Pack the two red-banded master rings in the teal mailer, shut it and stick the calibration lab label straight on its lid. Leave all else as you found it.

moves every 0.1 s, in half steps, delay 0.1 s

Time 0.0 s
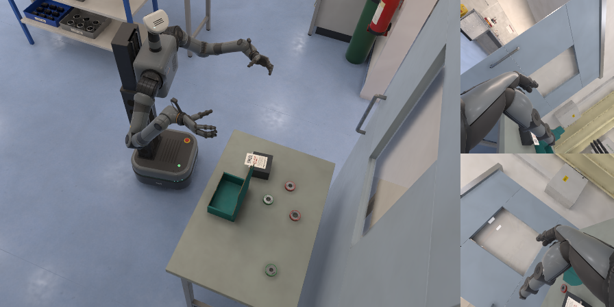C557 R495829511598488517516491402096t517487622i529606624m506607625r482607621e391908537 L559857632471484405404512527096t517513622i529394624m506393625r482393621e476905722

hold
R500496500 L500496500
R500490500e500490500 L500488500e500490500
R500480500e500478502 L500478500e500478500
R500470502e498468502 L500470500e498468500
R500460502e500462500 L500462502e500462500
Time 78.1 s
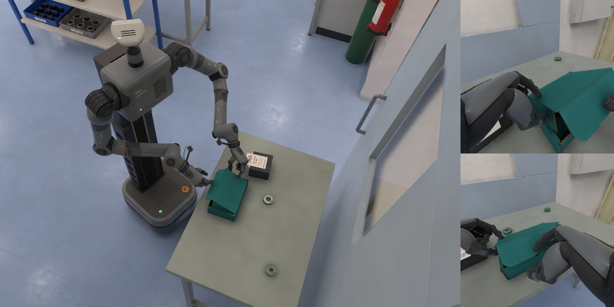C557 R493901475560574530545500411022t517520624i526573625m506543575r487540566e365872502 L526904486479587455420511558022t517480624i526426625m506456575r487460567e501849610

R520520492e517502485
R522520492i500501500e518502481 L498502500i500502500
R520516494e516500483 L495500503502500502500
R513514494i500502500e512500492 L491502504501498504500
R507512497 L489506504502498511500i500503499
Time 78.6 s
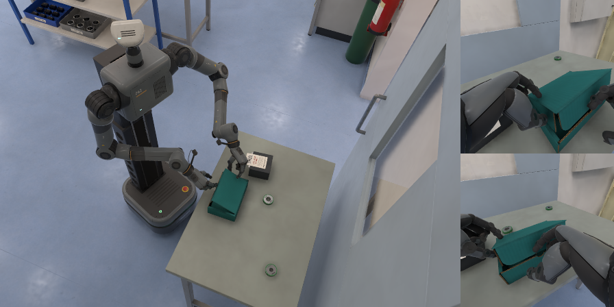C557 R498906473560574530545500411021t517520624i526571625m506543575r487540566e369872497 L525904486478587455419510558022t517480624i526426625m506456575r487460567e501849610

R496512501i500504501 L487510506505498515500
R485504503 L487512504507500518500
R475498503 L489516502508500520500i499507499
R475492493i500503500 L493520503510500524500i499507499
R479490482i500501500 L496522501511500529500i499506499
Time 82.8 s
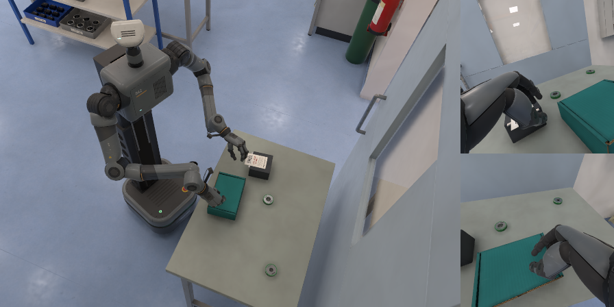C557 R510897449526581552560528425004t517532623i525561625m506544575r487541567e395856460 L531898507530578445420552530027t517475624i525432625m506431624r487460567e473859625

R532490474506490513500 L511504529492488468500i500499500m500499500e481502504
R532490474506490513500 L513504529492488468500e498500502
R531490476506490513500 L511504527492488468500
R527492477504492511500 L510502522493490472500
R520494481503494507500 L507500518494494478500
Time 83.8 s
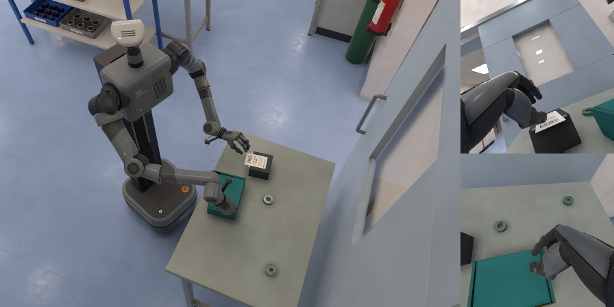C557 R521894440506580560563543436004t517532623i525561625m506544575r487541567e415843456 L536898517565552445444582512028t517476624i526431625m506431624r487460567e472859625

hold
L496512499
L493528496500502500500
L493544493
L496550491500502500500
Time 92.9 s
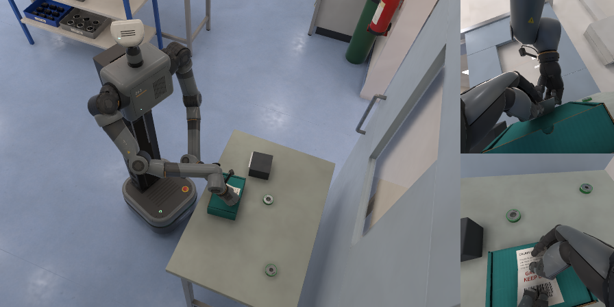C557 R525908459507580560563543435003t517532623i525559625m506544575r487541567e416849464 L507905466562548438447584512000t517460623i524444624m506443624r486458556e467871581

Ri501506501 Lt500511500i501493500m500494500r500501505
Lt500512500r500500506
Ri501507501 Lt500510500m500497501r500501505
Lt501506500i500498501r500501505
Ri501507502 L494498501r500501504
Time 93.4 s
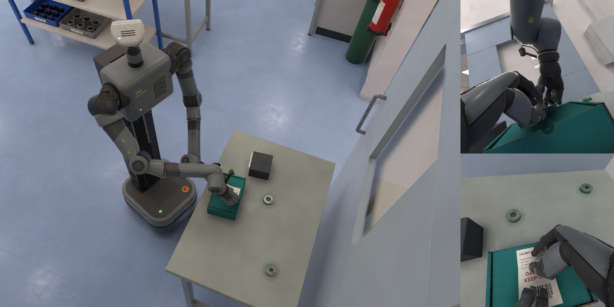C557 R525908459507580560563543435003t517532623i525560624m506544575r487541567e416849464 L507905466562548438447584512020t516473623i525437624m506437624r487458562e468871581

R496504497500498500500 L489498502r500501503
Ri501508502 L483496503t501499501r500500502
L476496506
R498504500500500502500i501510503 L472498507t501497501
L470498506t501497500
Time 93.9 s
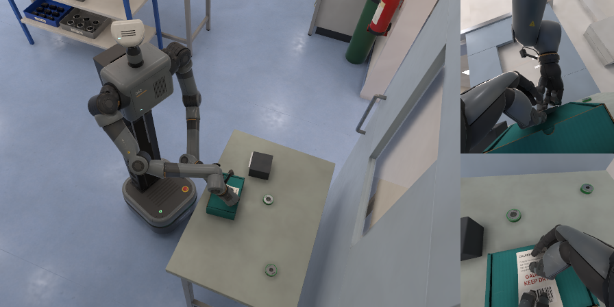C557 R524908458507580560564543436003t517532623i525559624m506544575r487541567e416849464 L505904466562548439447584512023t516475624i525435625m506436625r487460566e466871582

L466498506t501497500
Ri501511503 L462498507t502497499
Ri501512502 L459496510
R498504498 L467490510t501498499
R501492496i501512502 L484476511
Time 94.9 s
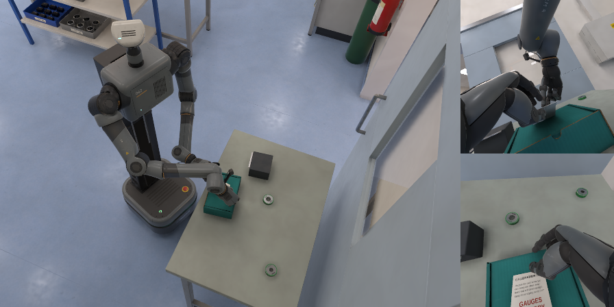C557 R523901455506580560563543436009t517532623i526571627m506544575r487541567e414848461 L496898471559556442443580520018t517470623i525435625m506436625r487460567e460872591

R471476421 L524514494529504518500t499501500e504500499
R471476421 L526516493529504520500e514498492
R472476423502500500500i500499500 L525516495529504520500e516498489
R470474423 L525516497529506518500e523498484
R470474423 L525516497529506518500e530496481
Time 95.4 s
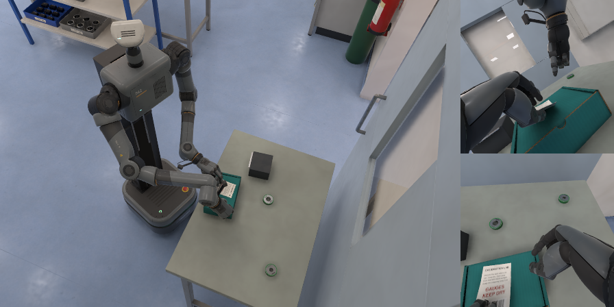C557 R515893434506580560563544436005t517532623i525562625m506544575r487541567e411843453 L502903470544579459431560541019t516471623i525435625m506436625r487460567e462872590

R471476427 L524516494529504520500t500500501e535494476
R477482440 L517514495523502517500e533494478
R486486457 L513510496516502511500e525494485
R494492478 Le514496491
R499496496 L502500502502500500500t501500500
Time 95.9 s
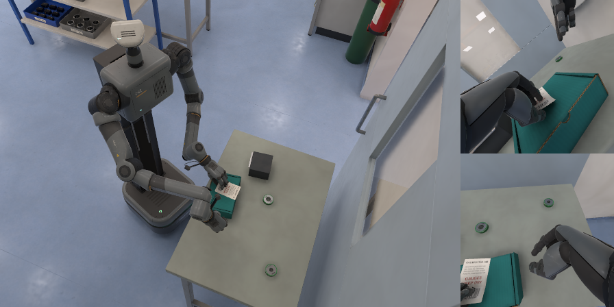C557 R508888416506580560563544436004t517532623i525561625m506544575r487541567e410837448 L507907470530593477426538555019t516471624i525435625m506436625r487460567e470871585

hold
hold
Lt500500499
hold
hold
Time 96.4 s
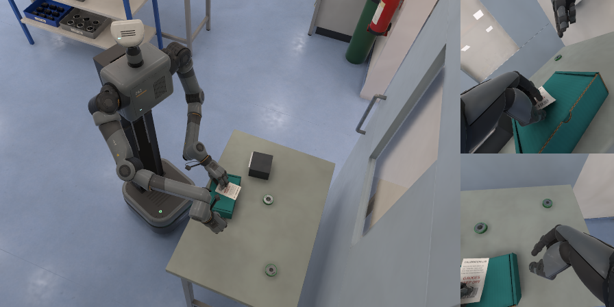C557 R508887416506580560563543436004t517532623i525561625m506544575r487541567e410837448 L507907470530593478426537556019t517471624i525435625m506436625r487460567e471870585

hold
R500500502
hold
hold
R502502509 L500500500496500497500
R507504518 L500498502489500494500
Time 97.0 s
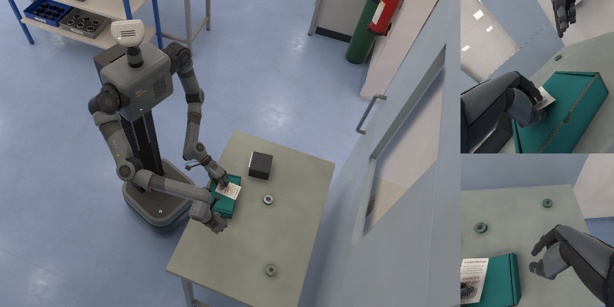C557 R508887416506580560563543436004t517532623i525561625m506544575r487541567e410837448 L507908470530593478426537556019t517471623i525435625m506436625r487460567e471870585

R509506528 L499498504484500489500
R511508537500498500500 L499498506478500486500
R513510539 L499498506476500485500t499500501
R513510539 L499498504474498485500
R513510539 L499500504474498485500
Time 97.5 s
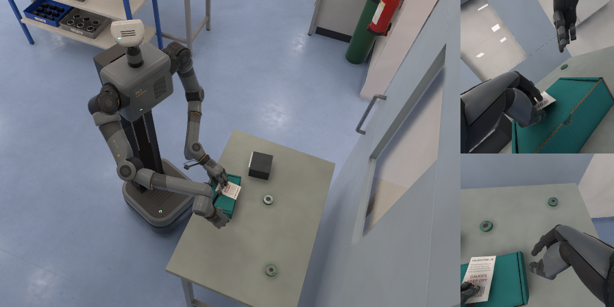C557 R511889424505580560564544436004t517532623i525561625m506544575r487541567e410840450 L507906470539584463430553548019t517471623i525435625m506436625r487460567e470871589

R513508539500498500500 L499500504476500485500
R511510539 L499500504476500485500
R511510539 L499500504474498485500
R513510539 L499500504474498485500
R513508537 L499500504476500485500t501500499
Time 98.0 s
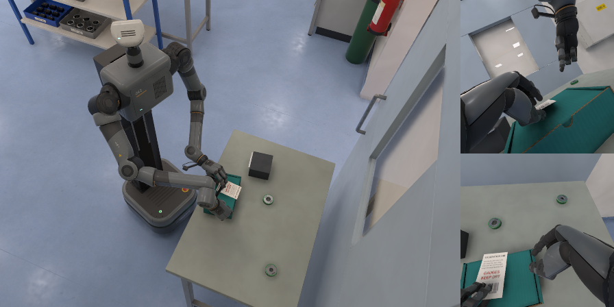C557 R514892436505580560564544437004t517532623i525561625m506544575r487541567e410844454 L507906471552565444440574530019t516471624i525435625m506436625r487460567e474869591

R508508530500498500500 L501500504482500488500
R506506522e498500500 L500502502487500491500
R502502511e498498498 L500500500493500496500
hold
R500500500
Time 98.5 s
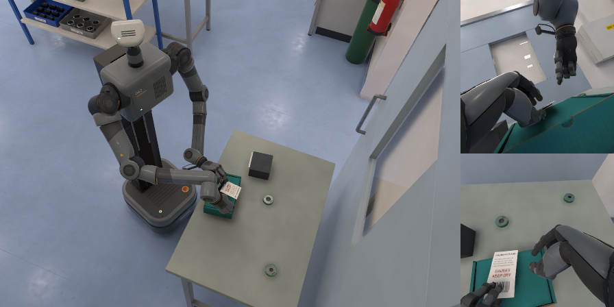C557 R516894442504580560565544437004t517532623i525561625m506544575r487541567e410845454 L507906471556553436447582520019t517471623i525435625m506436625r487460567e476869589

hold
Lt500501500i500504500m500503500
Li499506500m500505500
Li499506500m500505500
Li499507500m500505500
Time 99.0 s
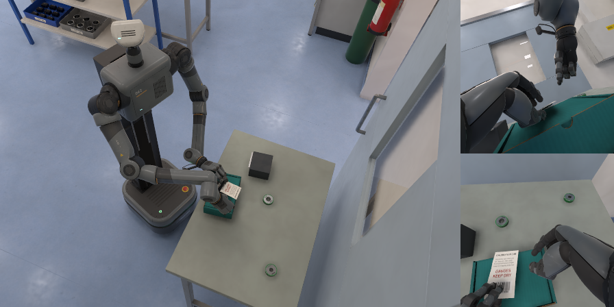C557 R516894442504580560565544437004t517532623i525561625m506544575r487541567e411845454 L507906471556553436446582520016t517472623i525439625m506439625r487460567e476869589

Li499507500m500505500
Li499507500m500505500
Lm500506499
Lt500499500i500503499m500501499
Lt500495499i500503498m500501499r500500499
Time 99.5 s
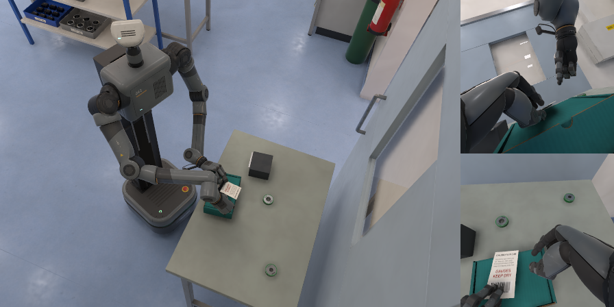C557 R516894442504580560565544437004t517532623i525561625m506544575r487541567e411845454 L507906471556553436446582520008t517472623i524448625m506447624r487460567e476869589

Lt501491498i500504497m500502498r500500497
Lt501489497i500504498m500503498
Lr500500497
L500498500i500504499m500503499r500500497
L500494500
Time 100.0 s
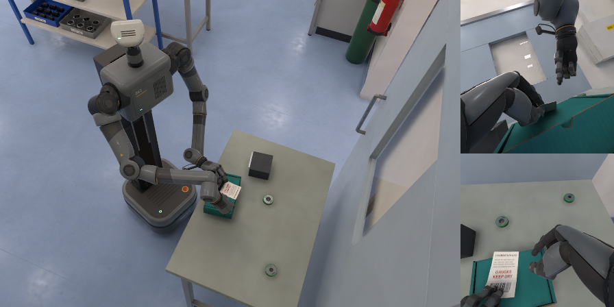C557 R516894442504580560565544437004t517532623i525561625m506544575r487541567e411845454 L507906471556553436446582520000t518464621i524451623m506448622r487459563e476869589

L500488500i500505499r500500497
L498478500t500495499r500500497
L498468498t500494499m500502500
L497458493500496500500t500493499i500505498r500499497
L496450489500492500500m500503499
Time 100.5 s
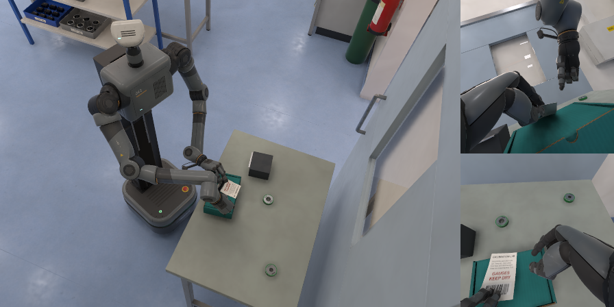C557 R516894442504580560565544437004t517532623i525561625m506544575r487541567e411845454 L507900471557553437446582520000t517465622i524452624m506450623r487459559e476869591

L491448482500486500500t501492498i500506498m500504499
L490450478500484498500r500499499
L492462478500486498500
L493476484500490500500t501491498i499507497m500504499r500499499
L497488493500494500500
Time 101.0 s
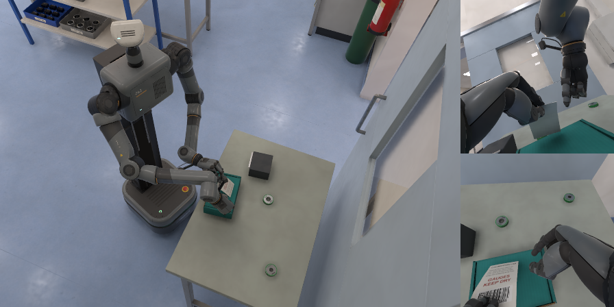C557 R516894442504580560565544437004t517532623i525561625m506544575r487541567e411845454 L505887466564553444444582514000t517465623i523453624m506451623r486458557e470871585

hold
hold
hold
L498510502496500499500
L498520502493500496500
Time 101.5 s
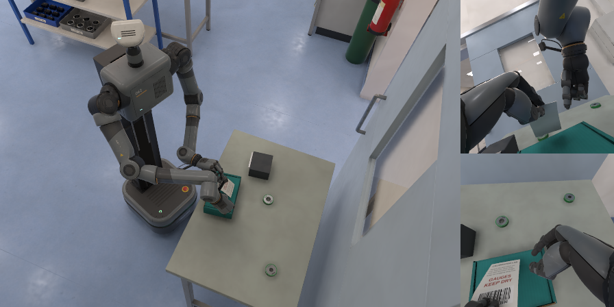C557 R516894442504580560565544437004t517532623i525561625m506544575r487541567e411845454 L505887466565552445444582512000t517465623i523453624m506451624r486457556e469871583

L497532504491498494500
L497540506489496492500
L493540505491496494500
R500500502 L487536504
R501502516 L485530503498500500500
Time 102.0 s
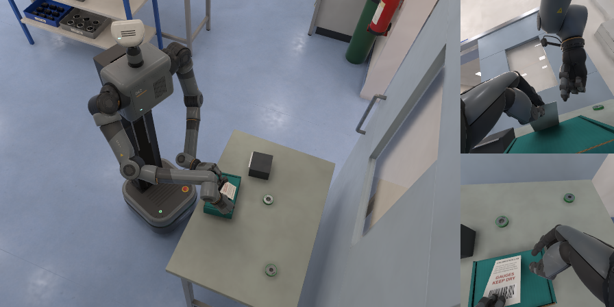C557 R516894442504580560565544437004t517532623i525561625m506544575r487541567e411845454 L504897467569544443448586504000t517465623i523453624m506451624r486457556e468871579

R504504533 L487524504
R506506550 L489520502
R510508563 L491518502
R510514563 L493516503
R508520554 L494514501
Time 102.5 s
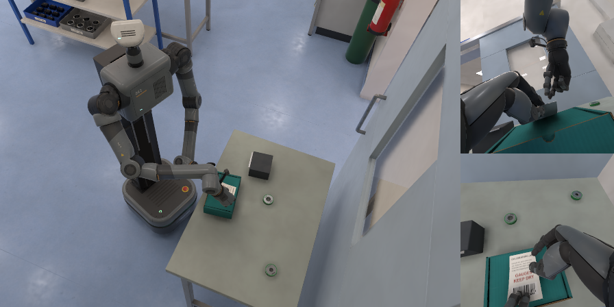C557 R518896454504580560565544437004t517532623i525561625m506544575r487541567e410848457 L501902467569544442449586504000t517465623i523453624m506451624r486457556e467871578

R503530535 L496508499
R497542518 L498502500
R497542506
R498534500
R498526500
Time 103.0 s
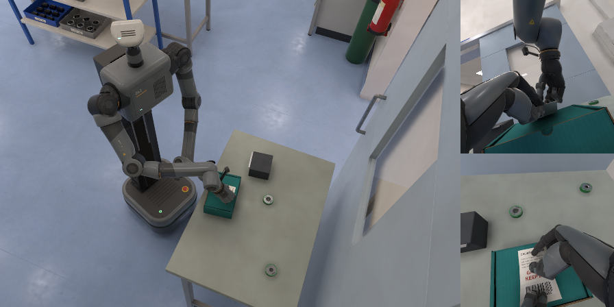C557 R519905460504580560565544438004t517532623i525561625m506544575r487541567e410852462 L500904467569544442449586504000t517465623i523453624m506451624r486457556e467871577

R500522502498500500500
R500516502
R498516502 Lm500504497
R496516501i500505501
Ri501507502
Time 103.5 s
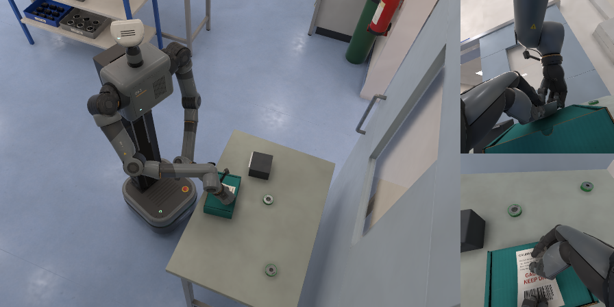C557 R519908460505580560565542437002t517532623i524556623m506544575r487541567e411852463 L500904468569544442449586504000t517465623i523453624m506451624r486457556e467871577

Ri501508503
Ri501509503
Ri501511504 Lt501493498i500505498m500503499
Lt500498499i500502499m500501499
Ri501513504 Lt500501500i500499500m500499500
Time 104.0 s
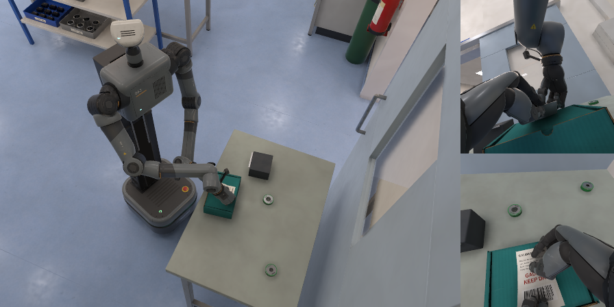C557 R519908460506580560565542437002t517532623i524556623m506544575r487541567e411852463 L500904468569544442449586504000t517465623i523453624m506451624r486457556e467871577

Ri501514503 Lt500501500i500498500m500499500
Ri501515503 Lt500502500i500498500m500498500
Ri501515503 Lt500503500i500497500m500497500
Ri501516504 Lt500506500i501492500m500492500r500501502
Ri502517504 Lt500510500i501484501m500487500r500501505
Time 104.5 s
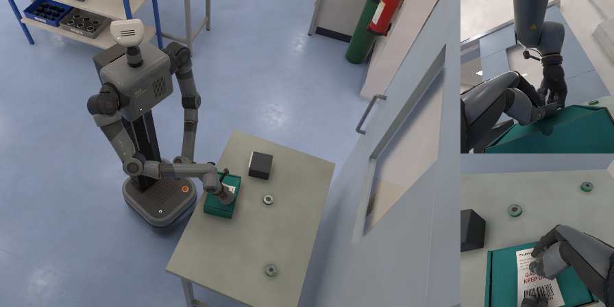C557 R519908460506580560565542437002t517532623i524557623m506544575r487541567e411852463 L500903468569544442449586504002t517468623i524450624m506448623r486457556e467871577

Lt500510500i501487501m500489501r500502508
Ri502518504 Lt500508500r500502506
Ri502519504 L500502498502500500500m500497501r500501505
R498518502 L500502498505500505500t501502500i500499500r500500503
Ri502520504 L501500496511502508500
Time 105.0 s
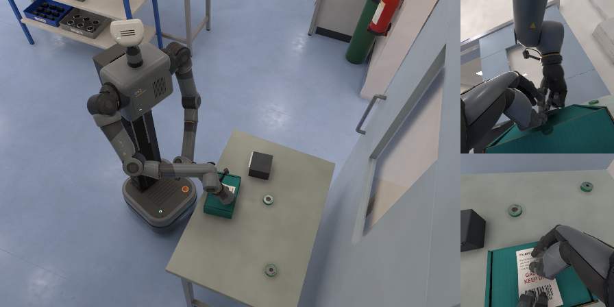C557 R519908460505580560565542437002t517532623i524557624m506544575r487541567e411852463 L500904468569545443448585505027t516479623i525436625m506436624r487460565e467871577

Ri502521504 L501500496518506514500t501499500
R498520502i502522504 L501502496523506519500r500500501
Ri502523504 L499500496525506519500t502498500
Ri502524504 L495500495525508519500t501498500
Ri502525503 L497502495525506519500t500496500
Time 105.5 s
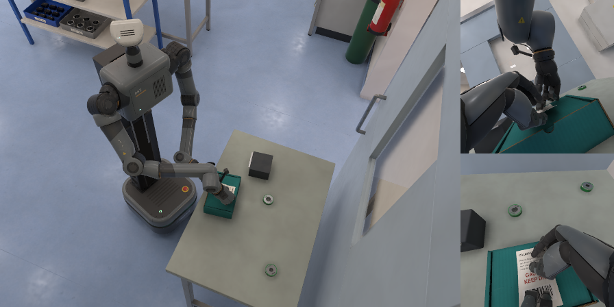C557 R519908460506580560565542437002t517532623i524557624m506544575r487541567e411852463 L499904467559564450438575523026t517478623i525435625m506436625r487460567e465872582

Ri502525503 L495502495525506519500t499495500e484504507
Ri502526503 L493500495523506519500t499495500e495502503
Ri502526504 L490500498523506517500t500496500e504500501
Ri502527504 L490500498518506512500e507498497
L492502498513504509500e507498497
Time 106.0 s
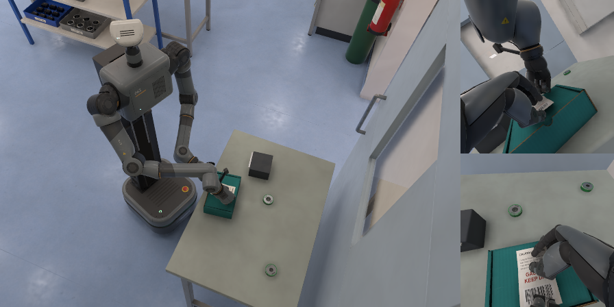C557 R519908460506580560565542437003t517532623i525559624m506544575r487541567e411852463 L496904467544582463429557541020t517472623i525435625m506436625r487460567e463872584

Ri503527503 L496502497e505500497
L503502496502500502500
R500522500501500504500i503527503
Ri503528503
R498522500
Ri503529503
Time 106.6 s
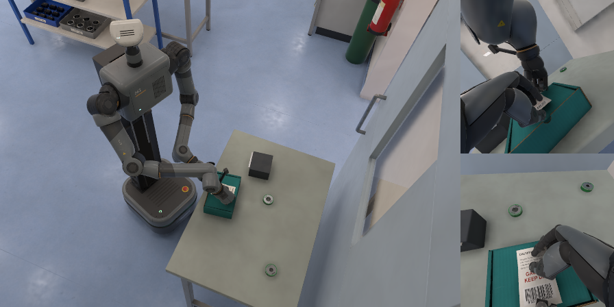C557 R519908461506580560566542437003t517532623i525560624m506544575r487541567e411852463 L494904467541584466428553544019t517471623i525435625m506436625r487460567e464872584

L505504495
L507506493
Ri503529503 L509504496
Ri503530503
hold
L505504497
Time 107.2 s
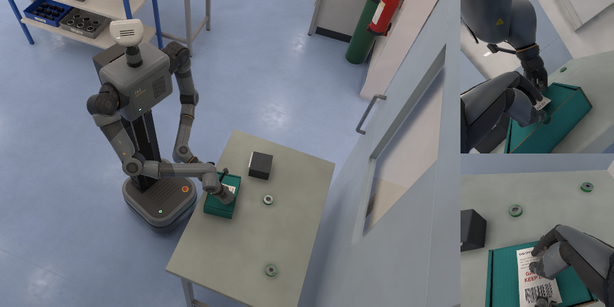C557 R519908461506580560566542438003t517532623i525560625m506544575r487541567e410852463 L495905467541584466428553544019t517471623i525435625m506436625r487460567e464872583

R500522500i503530502
R500512498 L507498495502500502500
R500500498 L507492497506500503500e513498498
R500482492 L505486497507502505500e519496498
R498468481i502521500 L503482496507502505500e517496497
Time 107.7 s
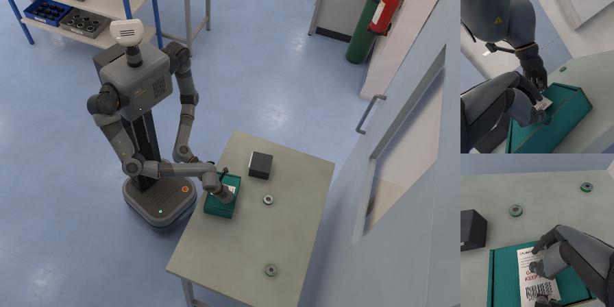C557 R518906461505580560565543438008t517532623i525569627m506544575r487541567e410852463 L495904467541585467427552545019t517471623i525435625m506436625r487460567e465872583

R488464457i501508500 L502478498507502505500e515496495
R478464435i498483499 L504480501509502506500e515496497
R472468423i498475499 L507488505507502505500e513496498
R469470417i498477498 L513496509506500503500
R470472413 L518502512506500503500
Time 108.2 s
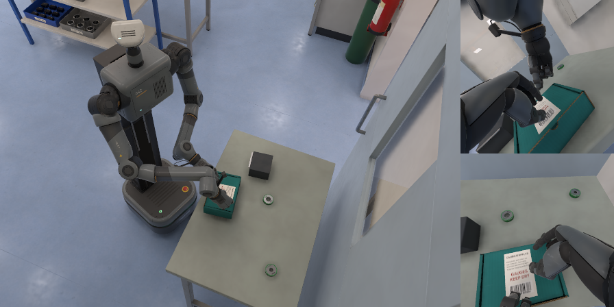C557 R514897448504580560565543437011t517532623i526574627m506544575r487541567e407849456 L496899467535590473425544550019t517471623i525435625m506436625r487460567e469871582

R472474413 L520506512507502505500
R472474415i500498499 L518506514505502505500
R473474419 L518504514506502503500
R476478434e498472477 L514504511506500503500
R483484454500500500500e500478482 L509502506
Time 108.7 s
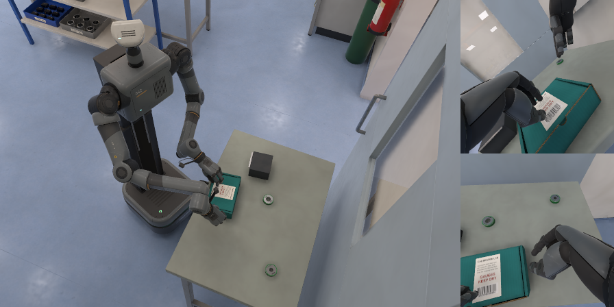C557 R506890424504580560565543437004t517532623i525561625m506544575r487541567e405842449 L501900470531592478425538553019t517471623i525435625m506436625r487460567e471870585

R492494478 L506502503
R497498493
hold
hold
hold
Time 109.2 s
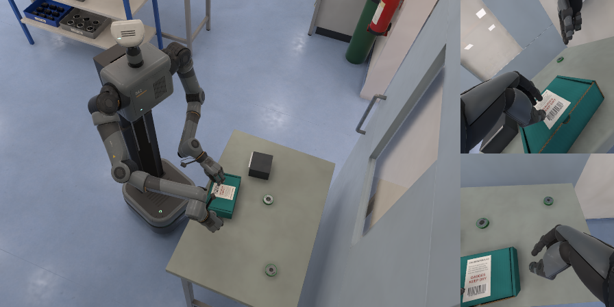C557 R504888418504580560565543437004t517532623i525561625m506544575r487541567e405839446 L503901471530593479424537553019t517471623i525435625m506436625r487460567e471870585

hold
L498498500
L496498501
L495498503
hold
hold
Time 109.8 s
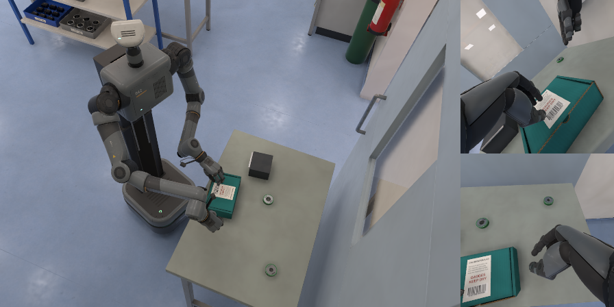C557 R504888418504580560565543437004t517532623i525561625m506544575r487541567e405839447 L502900472531593479424537553019t517471623i525435625m506436625r487460567e471870585

hold
Lt502499500i500497500
Lt522493500i502482501m500490503r500501504
Lt543473489i504455495m500466505r500496526
Lt549454473i507434479m500436495r497460551
Lt530443459i506441472m500427478r492408535
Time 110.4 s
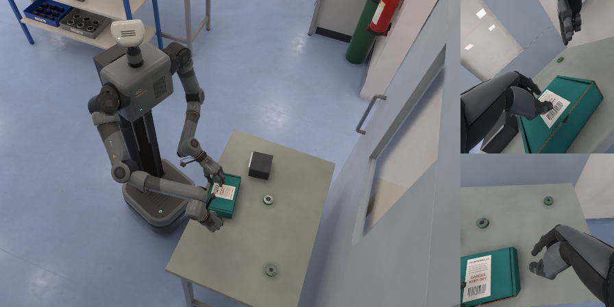C557 R504888418504580560565543437004t517532623i525561625m506544575r487541567e405839447 L502900472531593479424537553031t548458620i528406625m506415630r487460582e471870585

Lt503449460i504468480m500449477r491401505
Lt487466474r493431480
Lt487484488i501495494m500491491
Lt491494497m500494493r499493493
Rt500494500i501506500 L500506500
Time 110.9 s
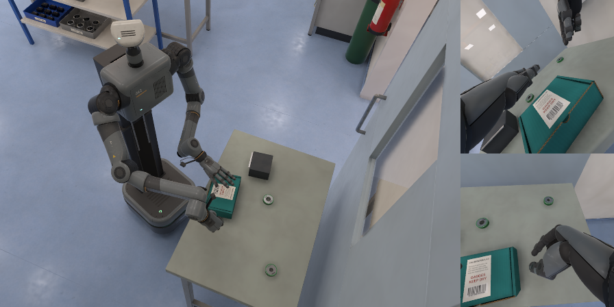C557 R504888418504580560565543437004t517532623i525561625m506544575r487541567e405839447 L502900472531593479424537553027t561399575i533360599m506351606r478357599e471870585

Rt500489500i501511500 L500522500t495498499
Rt500484500i502516500 L500542500t499499499m500499499r500499498
Rt500486500i501513500 L500562502
L500574502
L502576502r500499498e505500495
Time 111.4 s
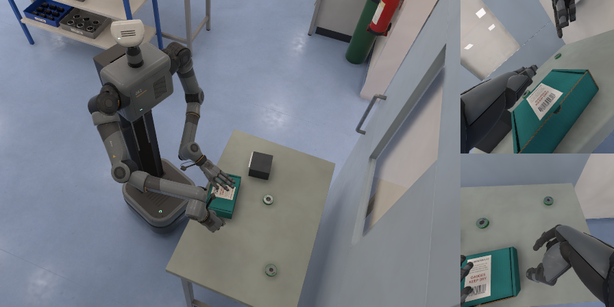C557 R504888418504580560565543437028t517516623i526577625m506544575r487541567e405839447 L502911472531593479424537553028t558397574i533358596m506347601r478357599e470871585

L502568502
L502552500t500501500
L500536500
R500500500 L498520500t500500501r500499498
Li500501501r500499499
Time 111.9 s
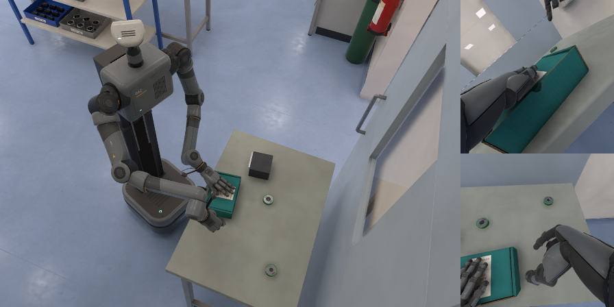C557 R503888418504580560565543437031t517513623i526579625m506544575r487541567e405839447 L502925472532592478425538553029t558397574i533357596m506346600r478356597e470871583

L500504500r500500499
L495494503503502505500i500501502m500502503
L478484506r500503502
L464484509i500500501m500502503r500500498
L455498510m500501500r500499497
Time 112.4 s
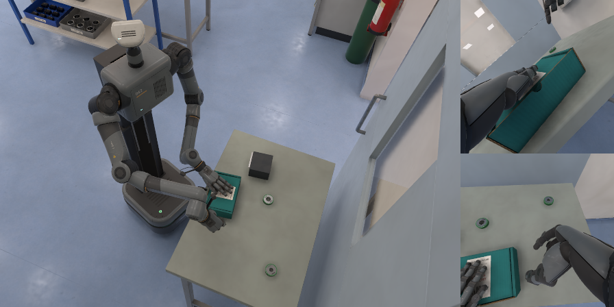C557 R504888418504580560565543437031t517513623i526579625m506544575r487541567e405839447 L499924473530593479424537554028t558397575i533358597m506347602r478358601e469871584

L462512509m500500499r500500499
L481518504r500500499
L496522501m500499499r500497496
L500518500m500501502r500498497
L500510502i500499499m500501502r500499498
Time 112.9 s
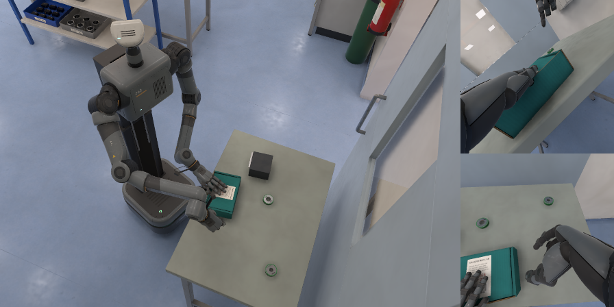C557 R504888418504580560565543437031t517513623i526579625m506544575r487541567e405839447 L493926474532592478425538554029t558397575i533356596m506346600r478355597e466872585

L498496502i500499499r500500498
L487488504r500503502
L466486508r500500497e490500510
L455494512e486502508
L464510509r500498497
